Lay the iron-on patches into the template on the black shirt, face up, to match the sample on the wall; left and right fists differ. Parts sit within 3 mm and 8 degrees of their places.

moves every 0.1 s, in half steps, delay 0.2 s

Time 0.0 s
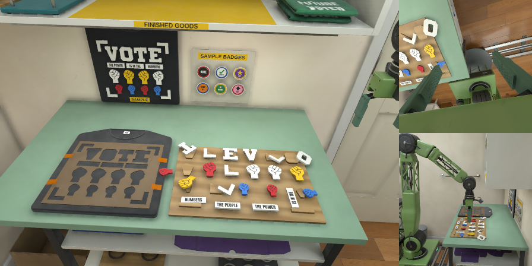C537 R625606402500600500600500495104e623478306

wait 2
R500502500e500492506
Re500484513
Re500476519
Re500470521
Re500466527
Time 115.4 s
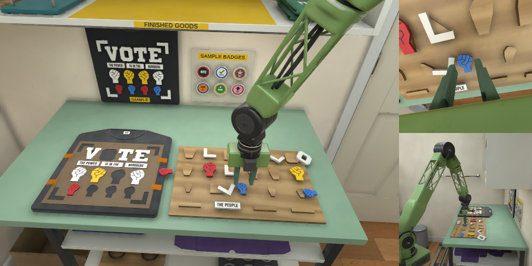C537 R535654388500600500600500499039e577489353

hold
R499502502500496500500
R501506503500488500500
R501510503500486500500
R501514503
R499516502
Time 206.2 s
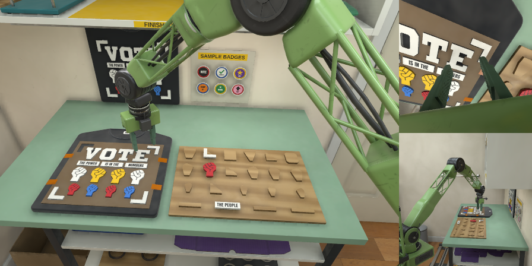C537 R462648425500600500579500561053e534514369

R611498505501452498500
R611504507501452498500
R609510507499450497500
R599512506499450497500
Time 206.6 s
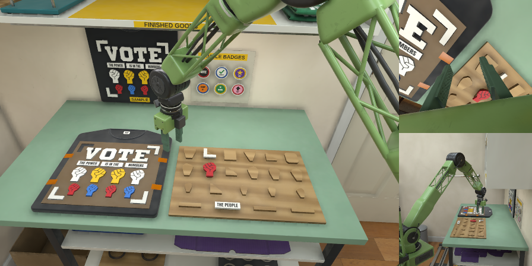C537 R486649426499600500553500585053e548505371

R584518505500452500500
R564520503500456500500
R547520504501462498500
R527516502501472498500
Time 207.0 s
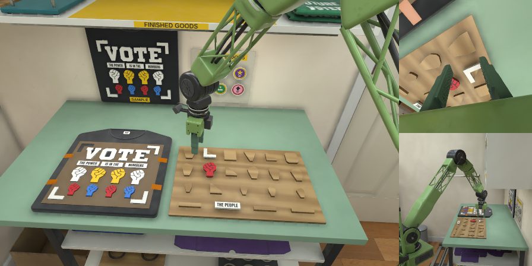C537 R504652427499600500520500598053e557501374

R515510500500482500500
R506504500
hold
hold
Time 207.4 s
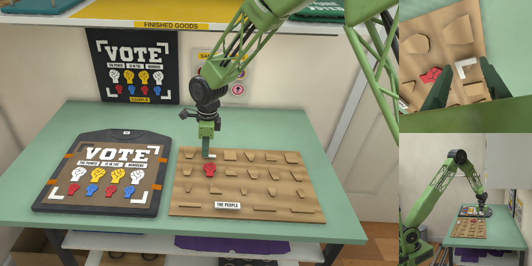C537 R508654427500600500505500600053e558501375

hold
R500506500
R500514500
R499516502
R500514500
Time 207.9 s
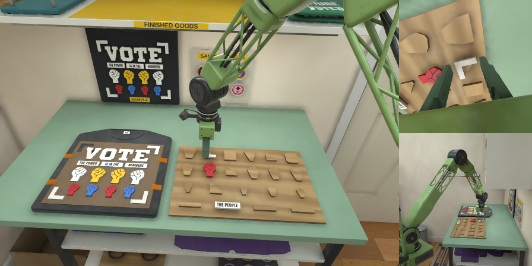C537 R508656427500600500505500600053e557502376

R500510500
R500508500
hold
hold
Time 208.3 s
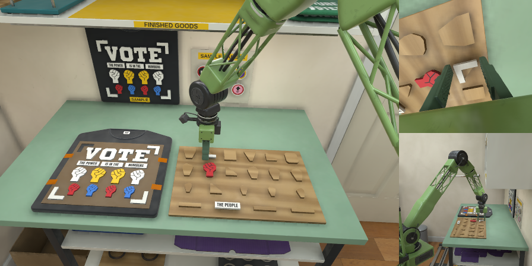C537 R508658428500600500505500600053e556503377

R500500500500500500489
hold
hold
hold
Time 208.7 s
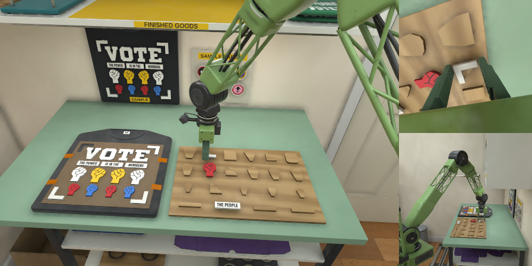C537 R508659428500600500505500600044e556503377

R500498500
R500490500
R498480499
R494474500
R489476501
